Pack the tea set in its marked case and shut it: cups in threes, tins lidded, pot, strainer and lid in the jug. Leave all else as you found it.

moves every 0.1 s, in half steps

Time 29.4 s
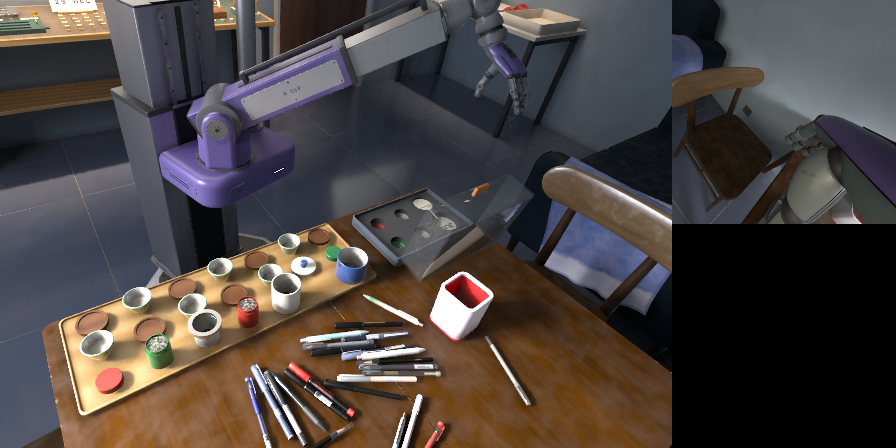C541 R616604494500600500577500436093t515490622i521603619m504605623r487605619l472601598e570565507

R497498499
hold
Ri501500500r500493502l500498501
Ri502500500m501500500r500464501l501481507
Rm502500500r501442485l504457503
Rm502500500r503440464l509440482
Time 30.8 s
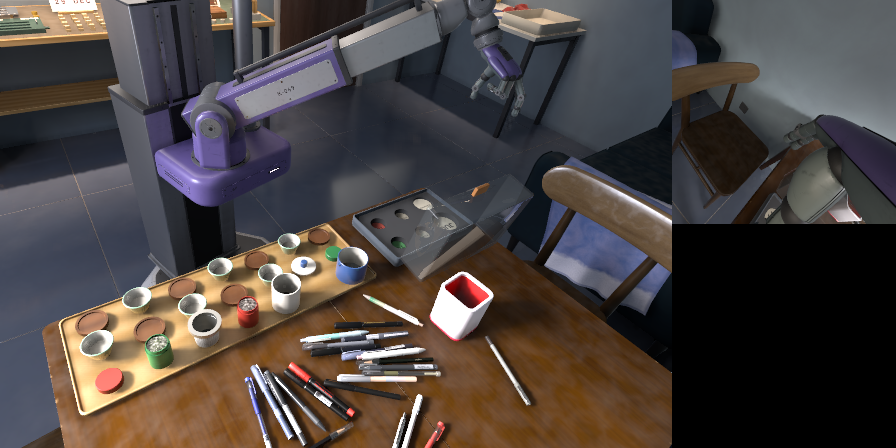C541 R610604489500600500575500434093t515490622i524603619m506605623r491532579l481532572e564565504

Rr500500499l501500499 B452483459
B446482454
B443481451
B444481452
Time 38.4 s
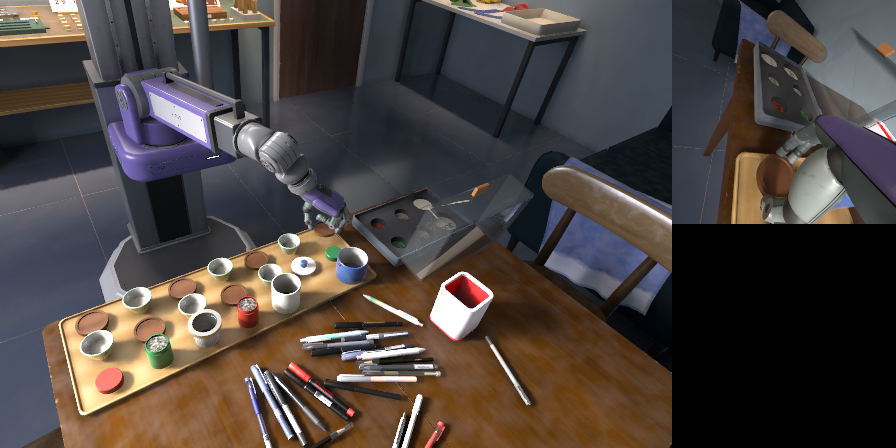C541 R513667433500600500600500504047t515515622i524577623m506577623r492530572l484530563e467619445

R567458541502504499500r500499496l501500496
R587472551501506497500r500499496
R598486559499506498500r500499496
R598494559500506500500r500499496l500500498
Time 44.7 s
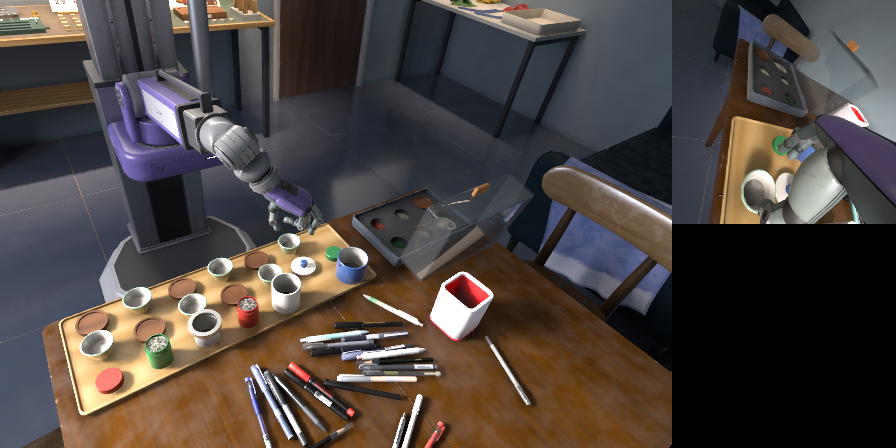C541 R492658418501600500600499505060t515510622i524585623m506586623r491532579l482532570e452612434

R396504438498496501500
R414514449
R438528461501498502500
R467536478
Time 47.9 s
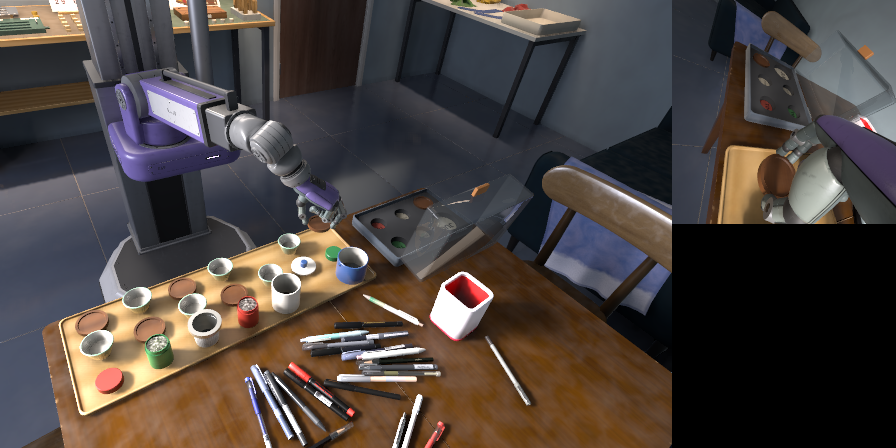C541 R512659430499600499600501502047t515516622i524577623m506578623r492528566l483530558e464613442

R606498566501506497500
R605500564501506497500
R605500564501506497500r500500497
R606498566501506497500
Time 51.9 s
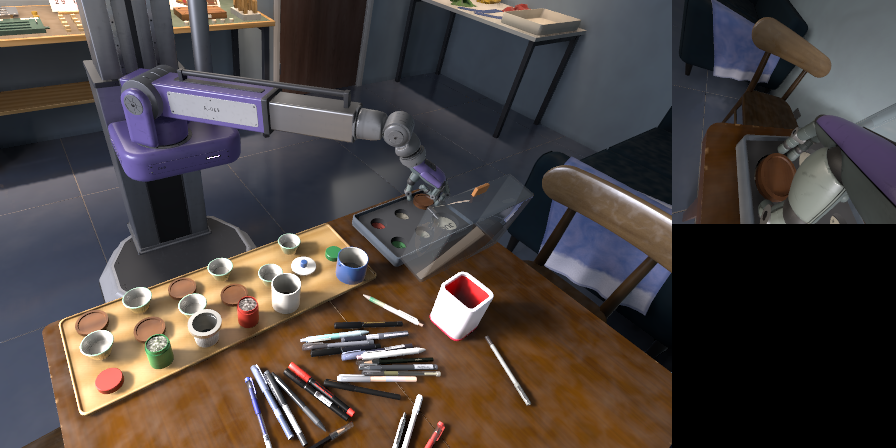C541 R580668471500600500600500491059t515510622i524583623m506584623r492528566l483530558e527620477

R497476499500502500500t500501500r499501506l500501506
R493458495500504500500t500500501i500501500m500501500
R478442482500510500500r500501503l500501502
R456436466500518500500r500501503l500501502
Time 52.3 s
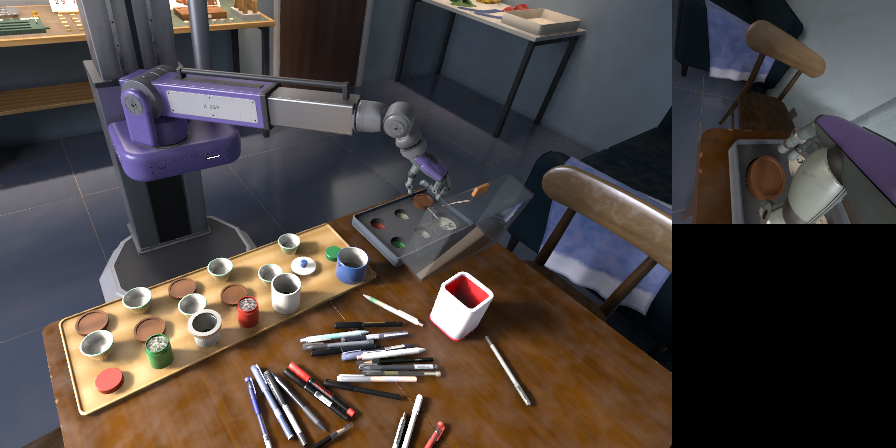C541 R578661470500600500599500487059t515510622i524584623m506584623r491530574l482531565e525613477

R429450446500526500500r500501503l500501502
R407466430500532500500r500501503l500501505
R398482419500536500500
R395492418500540500500l500500502
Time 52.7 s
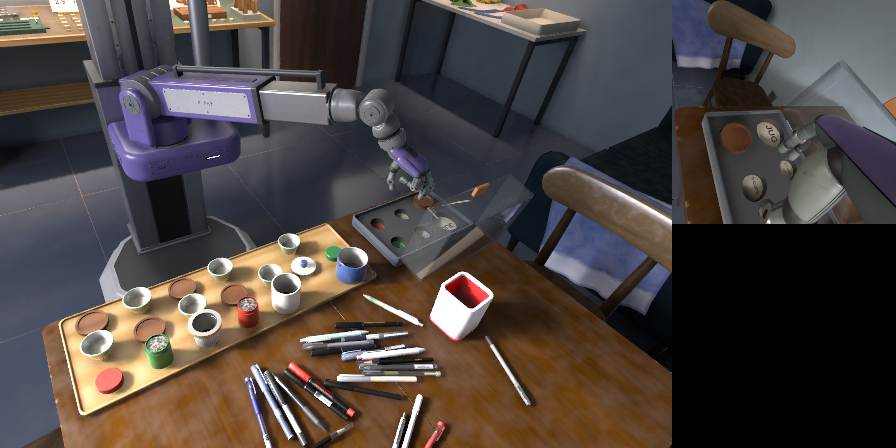C541 R560653456500600500594500465059t515510622i524584623m506584623r492531578l482532569e509607471

R395498418498544501500l500500501
R396500420499546503500l500500501
R395500418499548503500
R397498417498550501500
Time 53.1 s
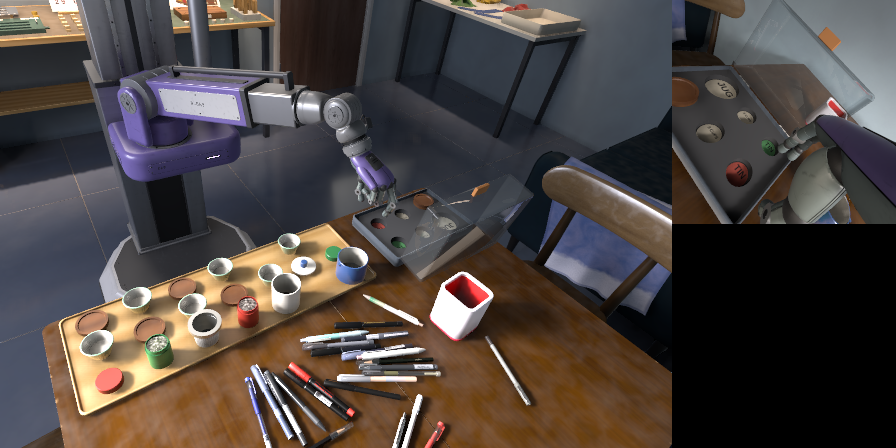C541 R541653440500600501580500440059t515510622i524584623m506584623r492531578l482532570e492608464

R397498417498552501500
R394498416499552503500
R395500418499550503500
R395500418498550501500
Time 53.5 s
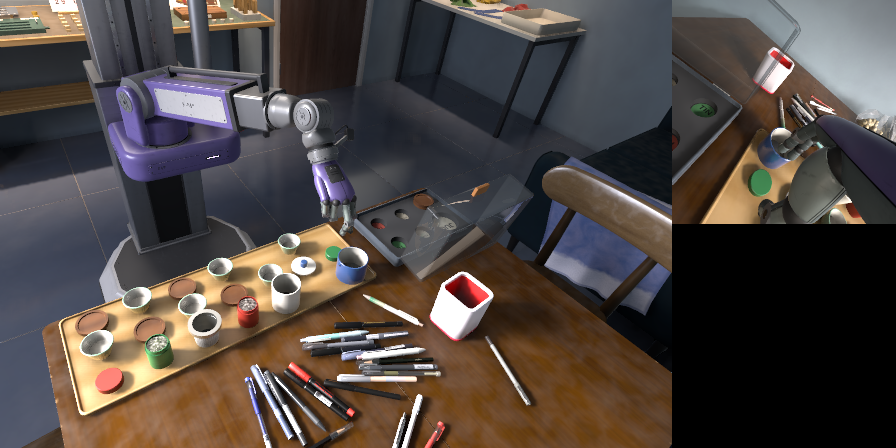C541 R516653421500600501548500412059t515510622i524584623m506584623r492531578l482532570e479608457

R397500417498550501500
R396498415499548503500
R394498416499546503500
R394500416498544501500
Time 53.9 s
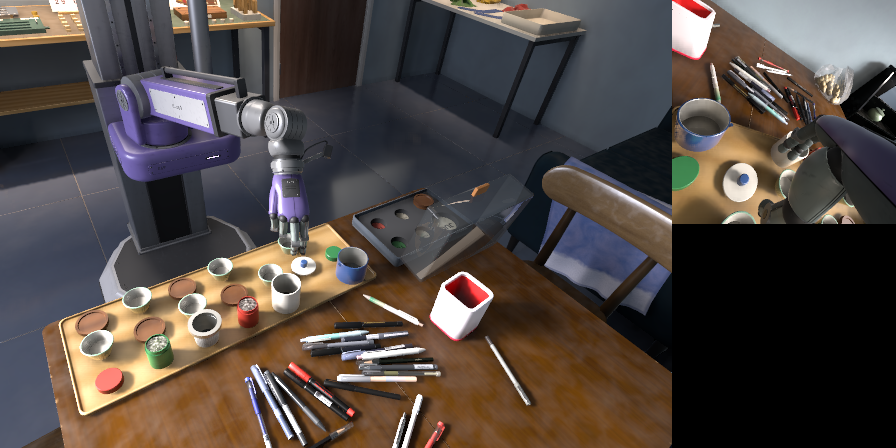C541 R494653403500600500515500401059t515510622i524584623m506584623r492531578l482532570e468608446

R397500417498540501500
R399502418501534502500
R409510429501528502500
R428522444498520501500
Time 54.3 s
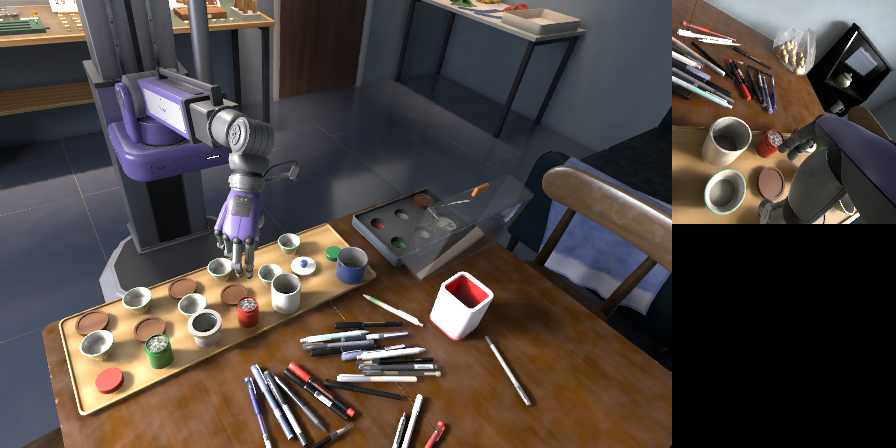C541 R473654386501600501489501401059t515510622i524584623m506584623r492531578l482532570e457609433

R457540468498512501500
R481552485499506503500
R496552496
R497542499
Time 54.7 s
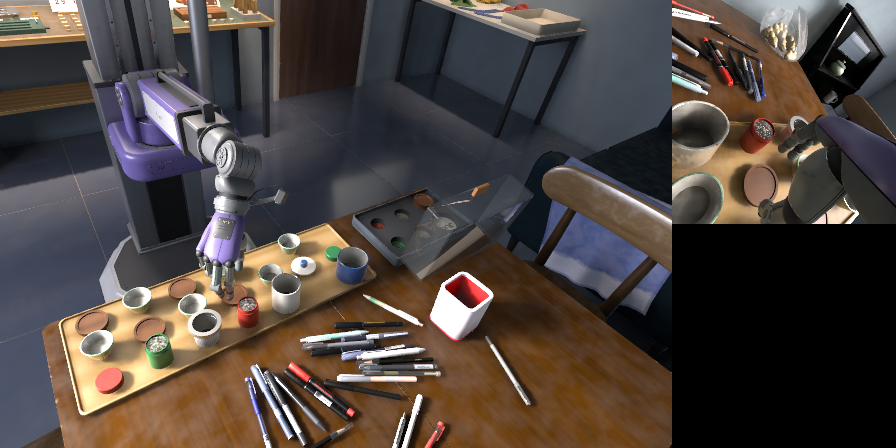C541 R467664382500600500484500401059t515510622i524584623m506584623r492531578l482532570e454617430

R498522501
hold
hold
R500500500
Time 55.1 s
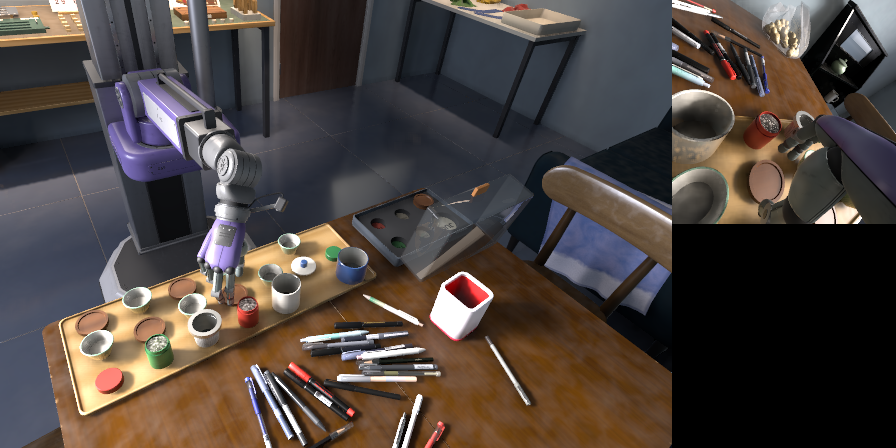C541 R467667382499600500484500401059t515510622i524584623m506584623r492531578l482532570e454619430

R500510500
R500522500
R500526500
R501522502t500502500i500499500m500498500
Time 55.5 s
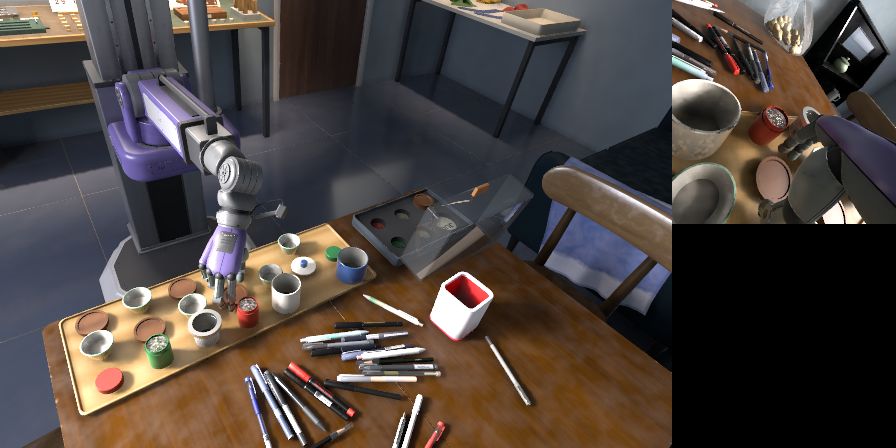C541 R468671382500600500484500401059t515510622i524584623m506584623r492531578l482532570e454623430

R499514503t500506500i500496500m500495500
hold
Ri500496500m500495500
Ri500496500m501495500
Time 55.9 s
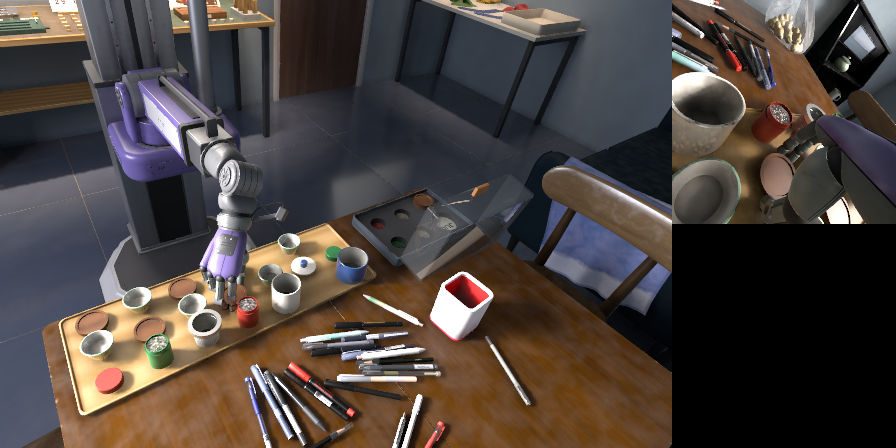C541 R468673382500600500484500401051t515514623i524580623m506580623r492531578l482532570e454624430

Rt500497499i500495500m501500500
Rt500502499i500499500m500499500
Rt501510498i499498500m500496499r500499496l501500498
Rt501517497i499496499m500492498l502499496
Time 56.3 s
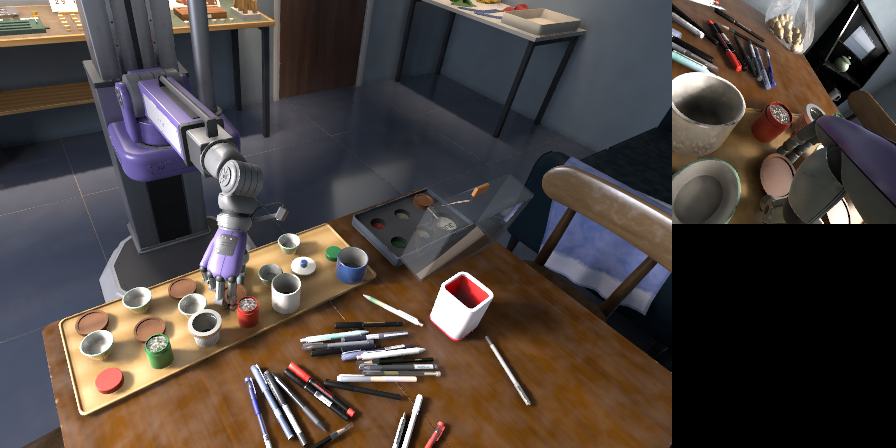C541 R468673382500600500484500401049t515515622i524579623m506579623r492531577l482532569e454624430

Rt501514498i499494500r500499496
R497496499t500514497i499492499m500490498r500499496l502499496
R497480499r500499496l501499496
R498462501r500499496l501499496
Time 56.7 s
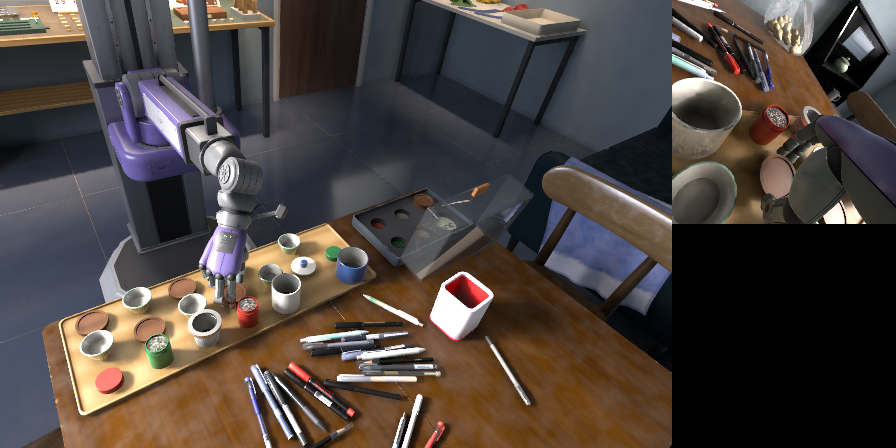C541 R468670382500600500484500401047t515516622i523577623m507578623r492530572l483531563e454623430

R502442504t501515498i500493500r500499496l501499496
R508430507r500499496l501500497
R527438522t501514498i500492500m499492499r500499496l500500497
R552452541t500508498i500493499m499494499r500499496
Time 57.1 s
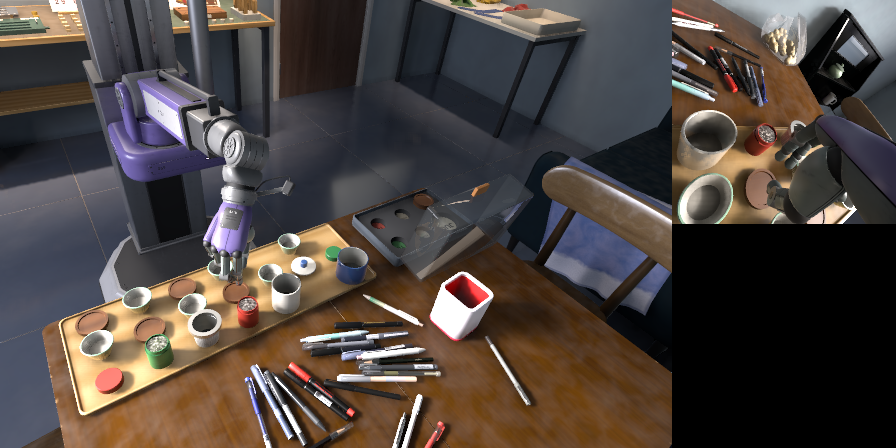C541 R470658384500600500484500401025t516530620i523570623m506569621r492528569l484530560e456612432

R570470557500502500500t499494502i500501500m500503502r499503509l498502511
R550488542t499495503i500500501m500501502
R520498517t499498503i500499501m501499502
Rt500503501i500496500m500496500
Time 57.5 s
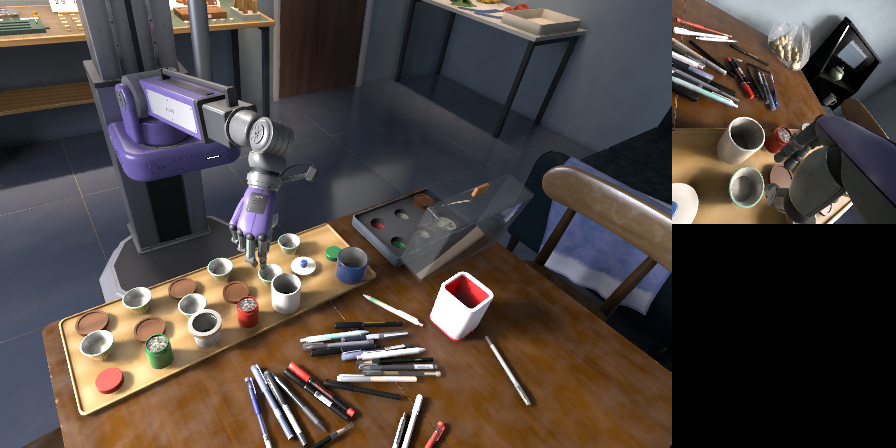C541 R481655392499600500483500402025t515528622i523567623m506568623r491531578l481532570e465610438

Rt500505500i500493499m500495500
R498498501t500506500i500493499m500495500
Rm500495500
Rt500505500m500495500
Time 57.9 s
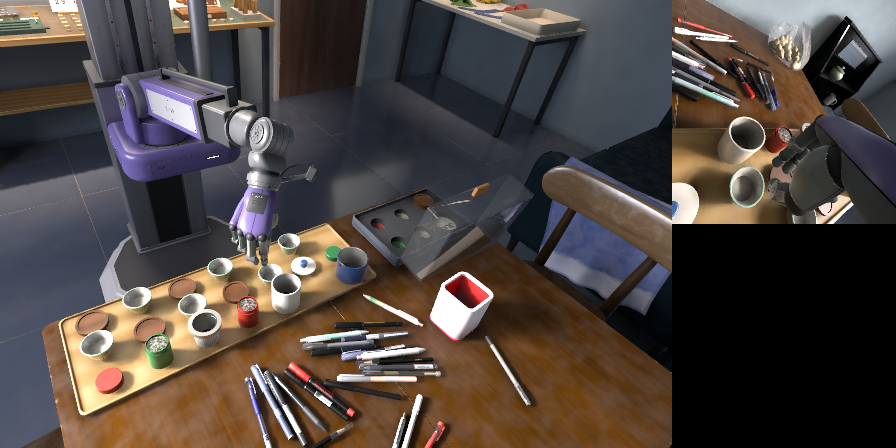C541 R481655392499600500483500401012t515534622i523560622m506562623r491532578l481532570e465609438

Rt500504500i500498500m500495500
Rt500505500m500495500
Rt500505500m500495500
Rt500505500i500496499m500495500
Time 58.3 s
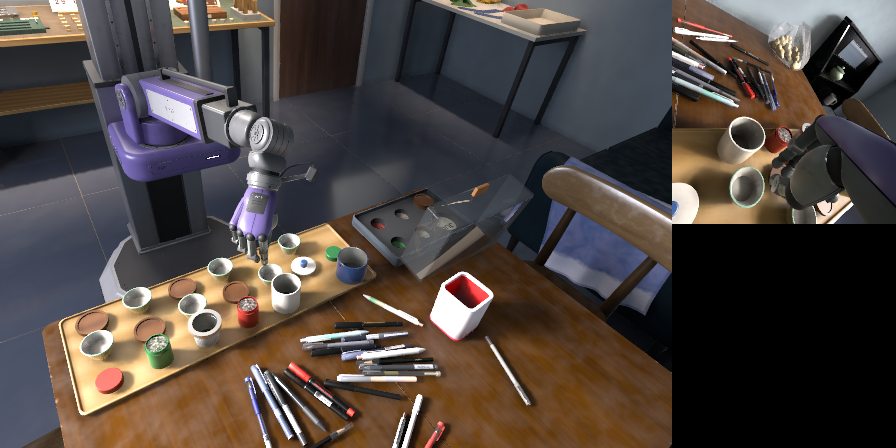C541 R481655392500600500483500401002t515540622i523559622m506555623r491532578l481532570e465609438

R497498499t500497500i501500500m500502500
R488494493t500492500i500504501m500508500
R474490484499498498500t500489500i500509502m500511500
R458496474499496498500t500489500i500510501m500511500
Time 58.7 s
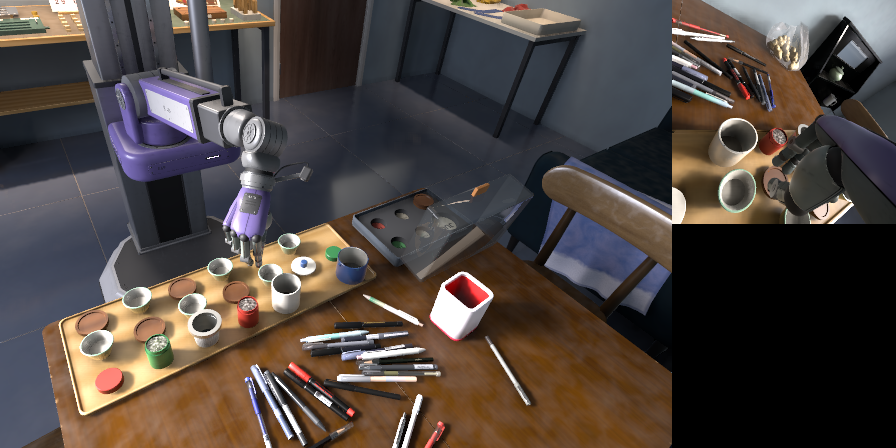C541 R477654390500600500484500401016t515532622i524563623m506563623r491532578l481532570e463609437

R447512466500494500500t500489500i500511501m500511500
R453536468500494500500t500488500i500512500m500511500
R466556477500494500500t500488500i500511500m500511500
R481554489500494500500t500488500i500511499m500511500
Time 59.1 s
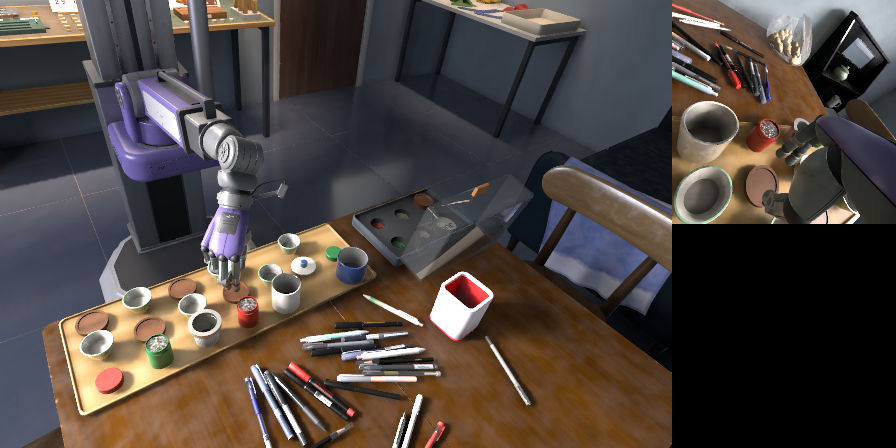C541 R469663384500600500488500401044t515518622i524578624m506577623r491532578l481532570e454615432

R492540497t500490500i500509500m500510500
R496520500
Rm500503500
R498500501
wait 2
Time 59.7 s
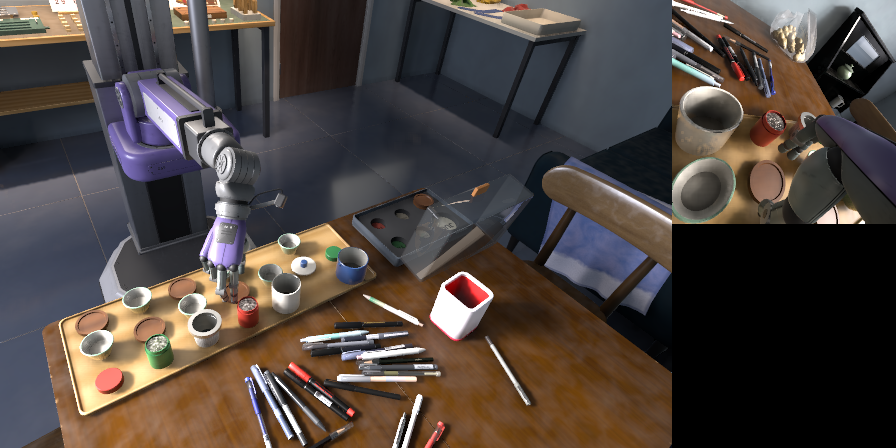C541 R468667384500600500489500401060t515510622i524585623m506585623r491532578l481532570e453619432

hold
R498510501
R498522501
R498526501
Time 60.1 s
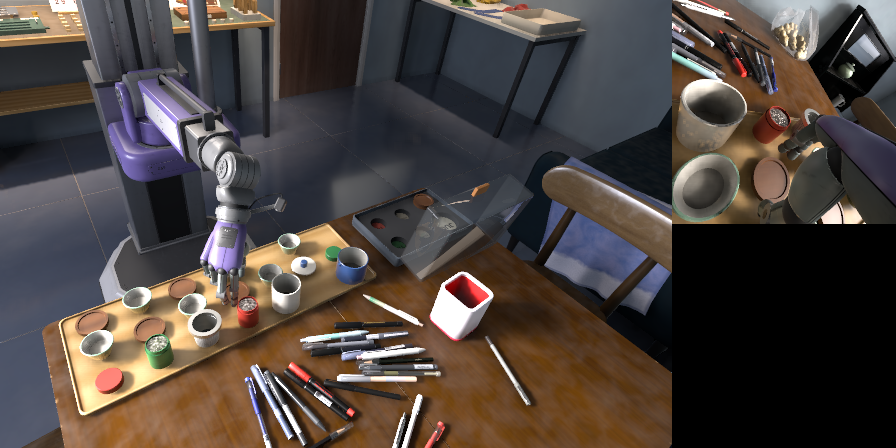C541 R468670384500600500489500401060t515510622i524585623m506585623r491532578l481532570e453622432

R500522500t500503500i500504500m500498500
R500514500t500506500i500500499m500495500
Ri500496500m500495500
Ri500492500m500495500
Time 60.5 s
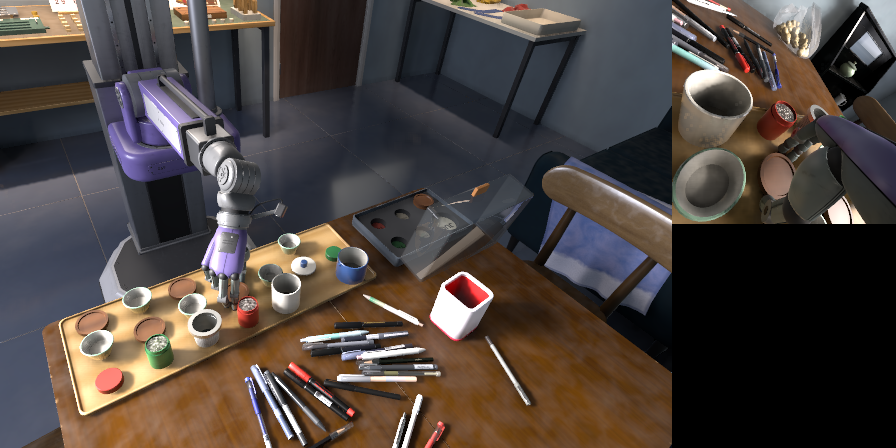C541 R468673384500600500489500401053t515515622i524583623m506581623r491532578l481532570e453624432

Ri500495500m500494500
Rt500496500m500499500
Ri500497500
Rt500500499i500501500m500498499
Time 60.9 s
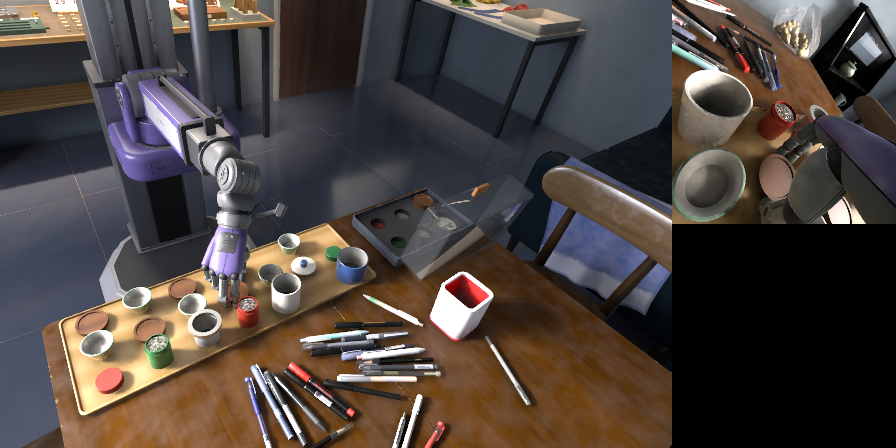C541 R468673384500600500489500401052t515511622i524579623m506579623r491532578l481532570e453624432

Rt500508499i500498500m500495499r500499499l501500500
Rt500514498i499495500m500492499r500499496l502500497
Rt500499500i500497500m500500501r500499500l501501501
Rt500502500i500499500m500498500
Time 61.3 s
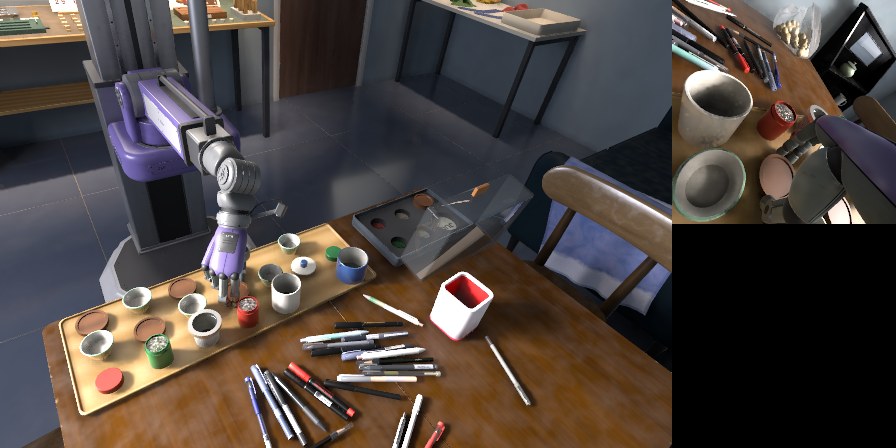C541 R468673384500600500489500401050t515513622i524578623m506578624r491531577l482532569e453624432

Rt500509499i500496500m500495499r500500499l501500500
Rt501516497i499494499m500492497r500499496l501499496
R498496501t501516497i499493499m500492498
R498480501t501517497i499491499m500490498r500499496l502499496
R502460504r500499496l502500496
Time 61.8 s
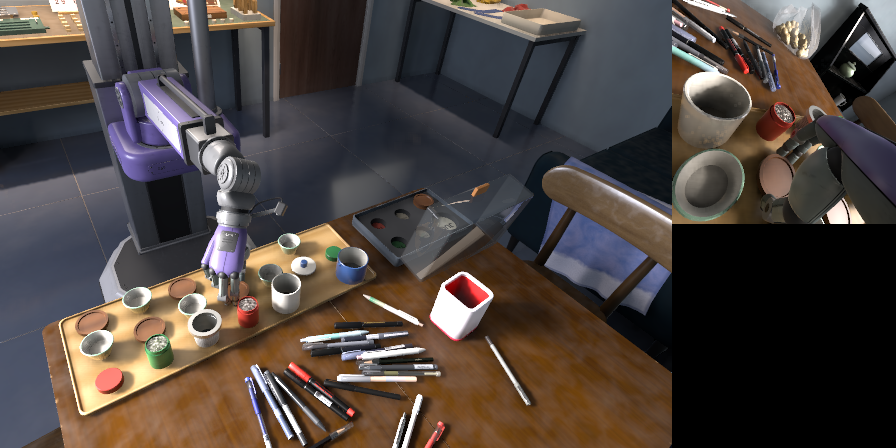C541 R468671384500600500489500401047t515515622i524577623m506577623r491530574l483531565e453623432

R515440513r500499496l501500496
R533428526r500499496l501499496
R559434547500502500500r500499496l500499496
R581452565r500499496l500500497
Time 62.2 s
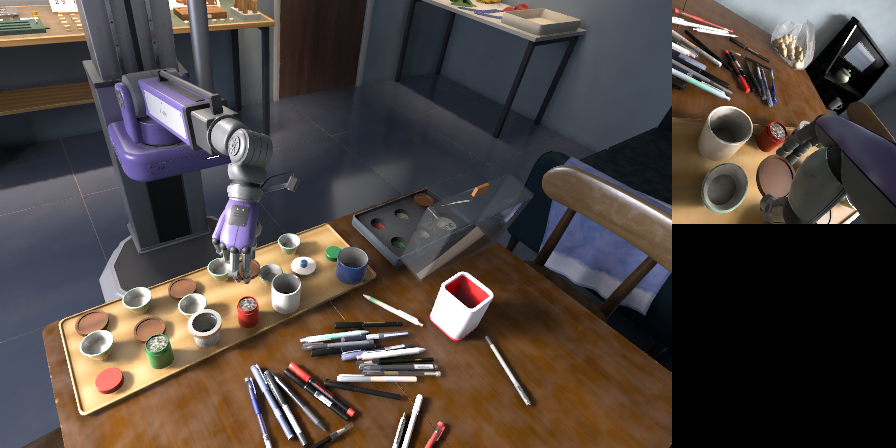C541 R476658389500600500489500401047t515515622i524576623m506577623r492529570l484530560e459612436

R595474576500502500500i499493500r500499496
R599490578r500500496l500501499
R600498580500502500500
R600498580502502499500
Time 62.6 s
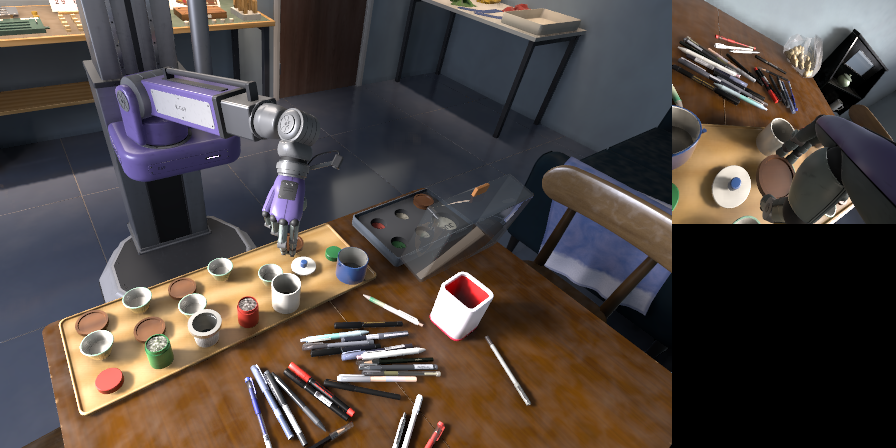C541 R497654406500600499487499401047t515515622i524576623m506577623r492528566l483531557e478609450

R599498578502502499500i499492499r500500497
R602498579502502499500
R599500578502502499500
R600500580502502499500
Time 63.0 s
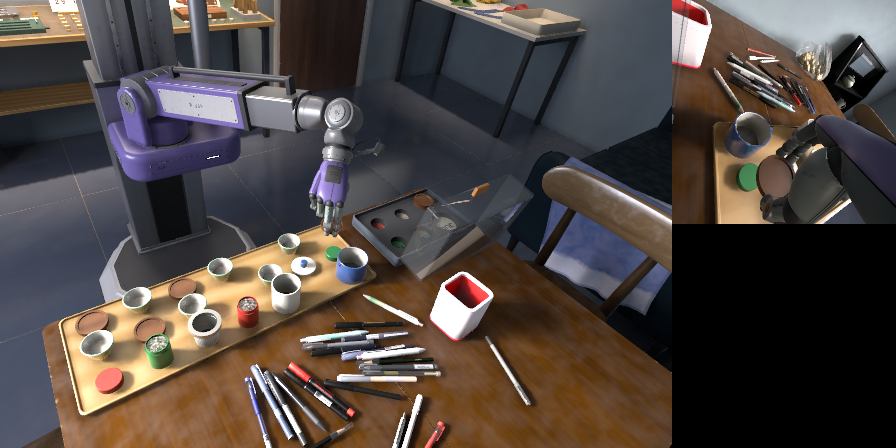C541 R519654423499600500485499401047t515515622i524576623m506577623r492528565l483531557e497609463

R599498578502502499500
R599498578502502499500
R602498579501502497500
R599498578501502497500
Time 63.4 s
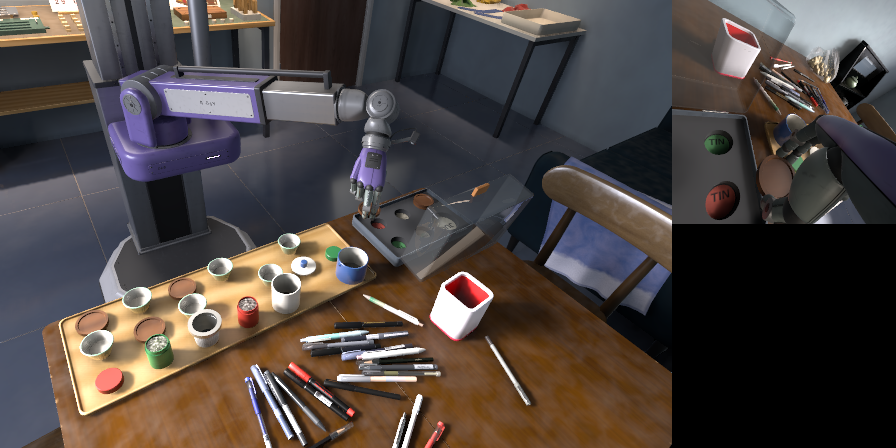C541 R538654439499600500484500401047t515515622i524576623m506577623r492528565l483531557e518608477

R599498578502502499500
R599498578500502500500
R599500578500502500500
R598502576502502499500
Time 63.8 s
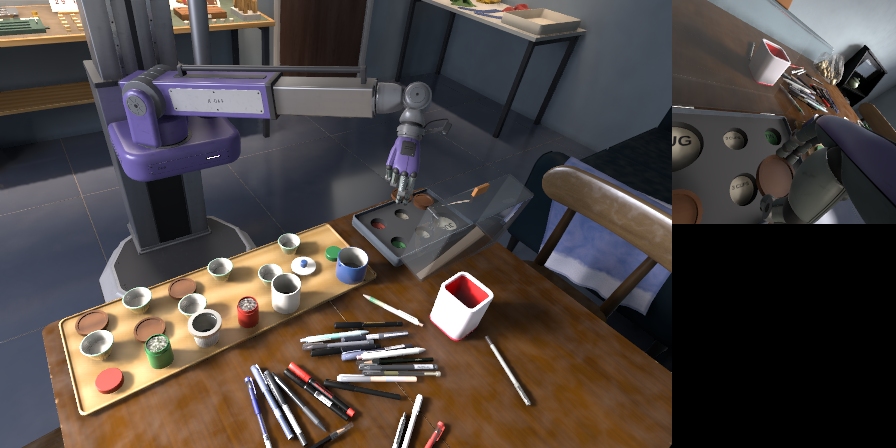C541 R563654458499600499481499402047t515515622i524576623m506577623r492528565l483531557e540608491

R587514568
R573526558
R545532536
R520530517
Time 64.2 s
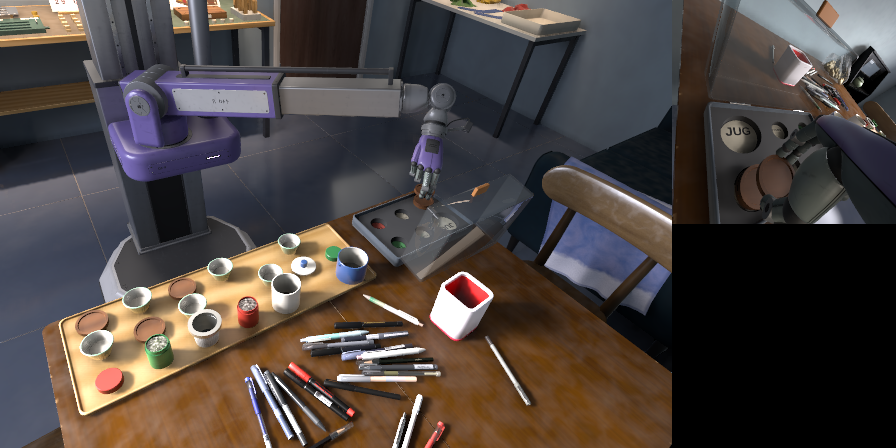C541 R579660470499600500481500402047t515515622i524576623m506577623r492528565l483531557e555612501

R503520505
R498506501499502498500
hold
hold
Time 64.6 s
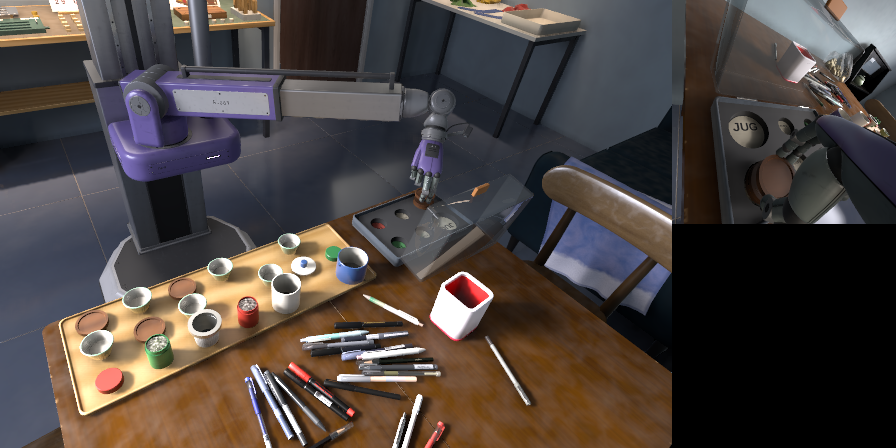C541 R579663471500600499480499402047t515515622i524576623m506577623r492528565l483531557e556615502

hold
R499500498
R501506497
R499508498
R498508501
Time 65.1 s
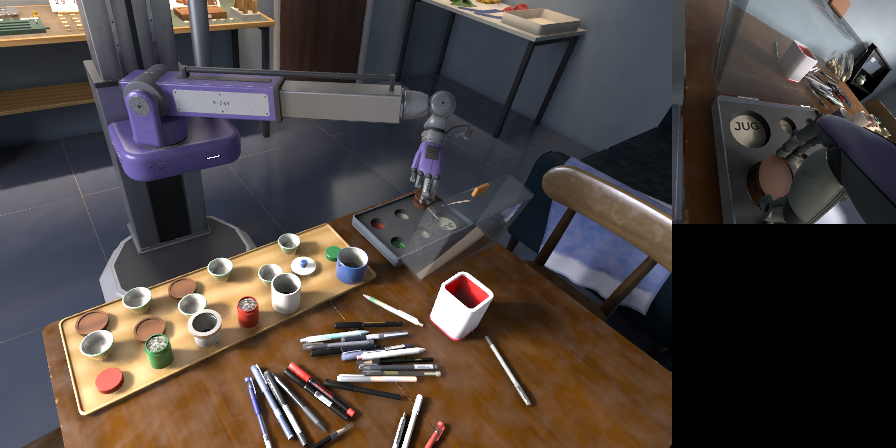C541 R580664471500600500480500402047t515515622i524576623m506577623r492528565l483531557e556616501

R498508501
R498508501
R497504499
hold
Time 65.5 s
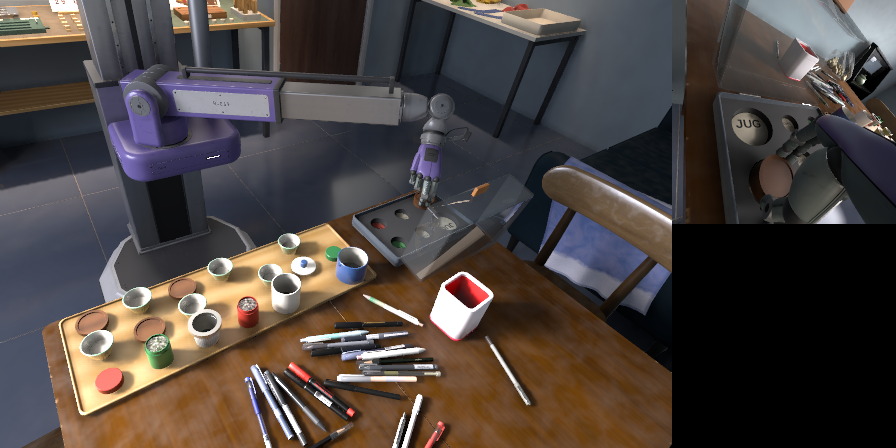C541 R580666471500600500480500402047t515515622i524576623m506577623r492528565l483531557e556618501

hold
Rt501514498i499494499m500492498
Rt500505500i500498500m500497500r500500499l501500500
Rt500499500i500501500m500501500r500500501l500500501
Rr499500500l500500501
Ri500501500m500501500r500500499l500500501
Rt500499500i500501500m500501500r500500499l500500499
Rt500497500i500503500m500503500l500500499
Rt500494500i500507500m500507500r500500503l500500502
Rt500496500m500505500r500501506l500500508
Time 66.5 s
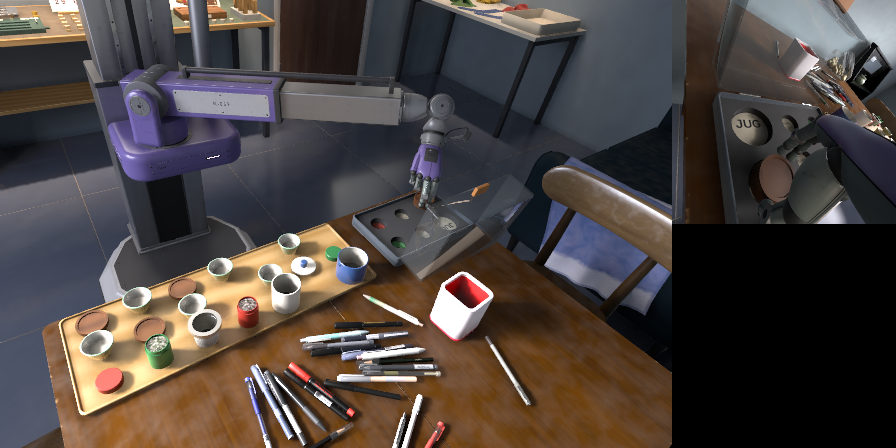C541 R580666471500600500480500402059t515509622i524583623m506583623r492528567l483531558e556618501

Rt500499500i500503500r500501506l500499508
Rt500503500l500500505
R498484501r499502505l500500503
R495468498t500501500i500501500m500501500r499502505
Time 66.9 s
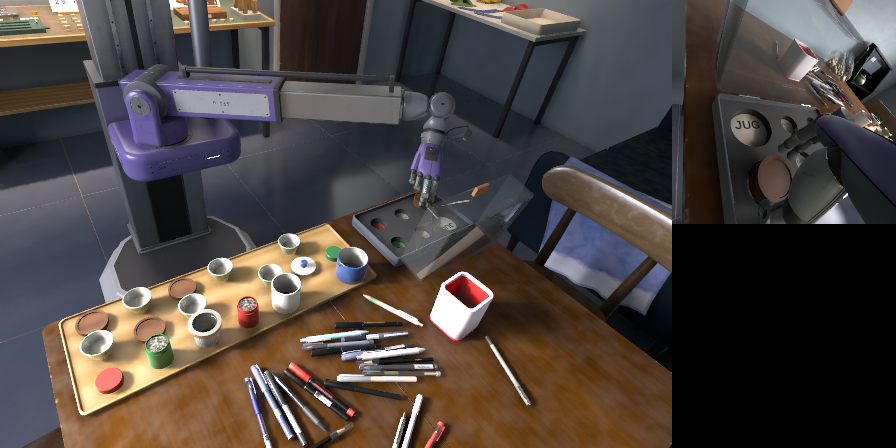C541 R580665471500600500480500402059t515510622i524584623m506584623r492529573l482531564e556617501

R478462486l500501502
R455464473r500501503l500502506
R430476457500502500500
R407488443500504500500l500501502
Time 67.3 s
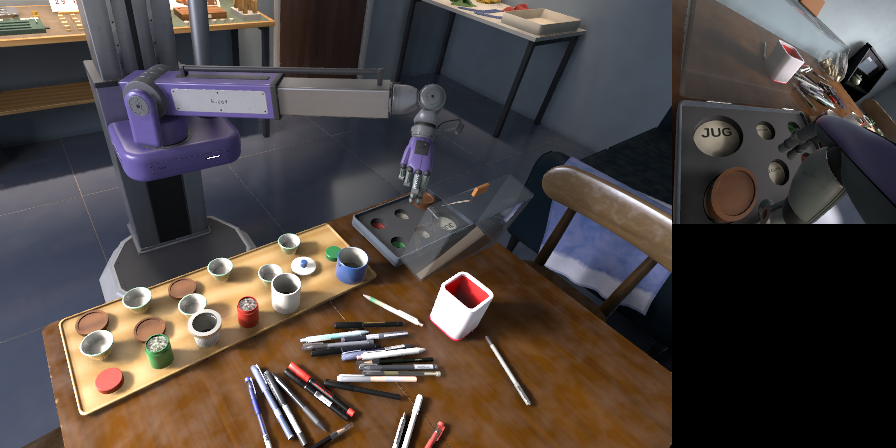C541 R568658463500600500479500402060t515510622i524585623m506585623r491531579l482532570e548611497

R397496435500504500500l500500502
R394496434500504500500l500500501
R395498436501504502500
R392498435501506502500r500500499
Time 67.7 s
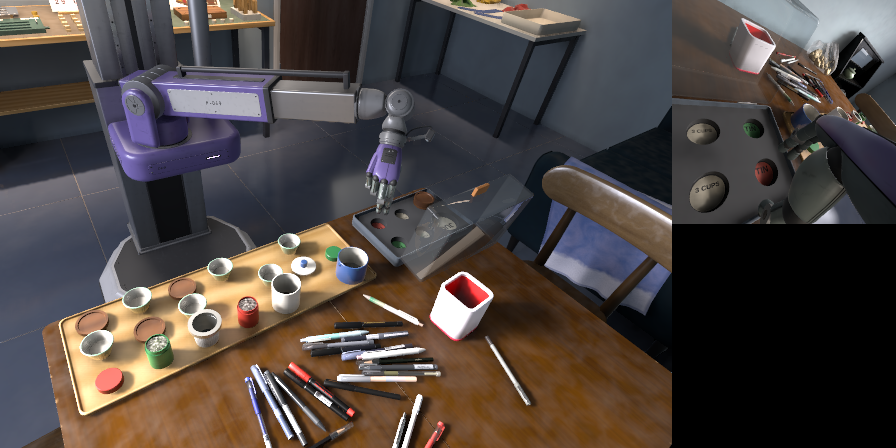C541 R546658449500600501476501403060t515510622i524585623m506585623r491531579l482532570e527611485

R391498433498506501500
R394498434498506501500
R397498435500506500500
R395498436500506500500
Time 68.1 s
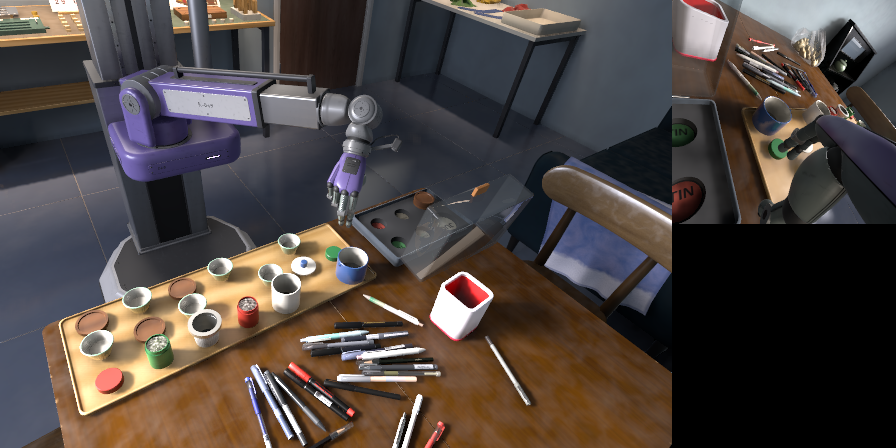C541 R523658435501600501472501404060t515510622i524585623m506585623r491531579l482532570e506611473

R394498434498506501500
R394498434498506501500
R395498436499506503500
R395498436499506503500
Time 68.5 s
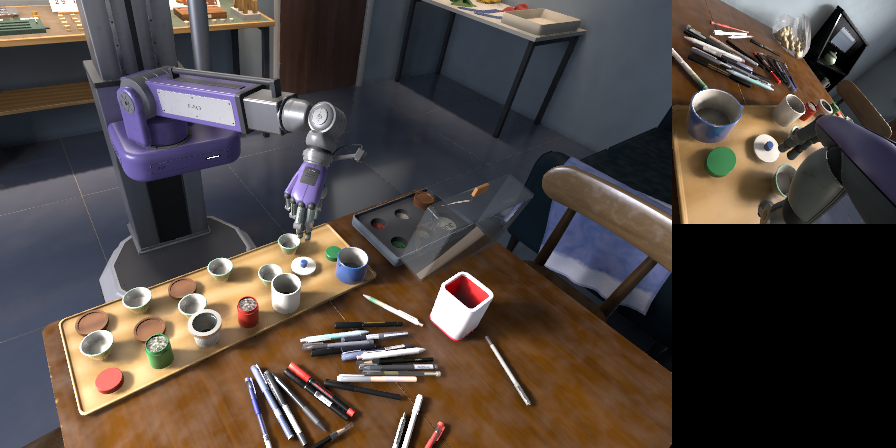C541 R500658421500600500468500405060t515510622i524585623m506585623r491531579l482532570e487612463

R394498434498508501500
R393498432500506500500
R393498432500506500500
R394500434498506501500
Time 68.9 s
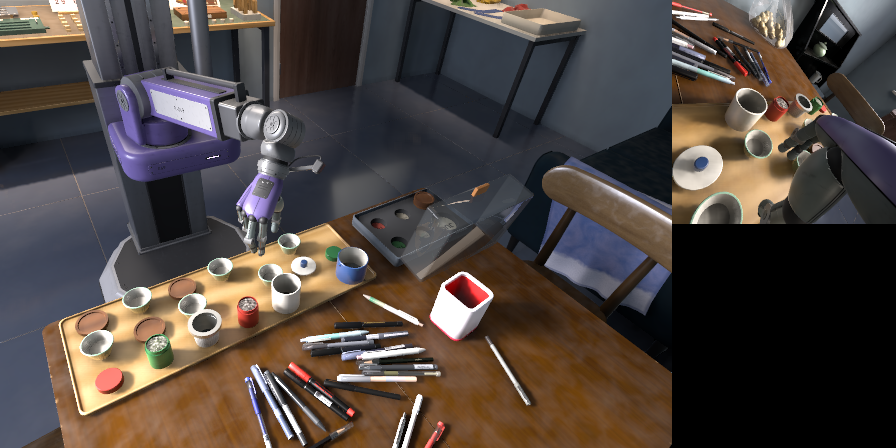C541 R478658407501600501464501407060t515510622i524585623m506585623r491531579l482532570e468612451

R394500434498506501500
R394498434498506501500
R394500434
R395506436498504501500
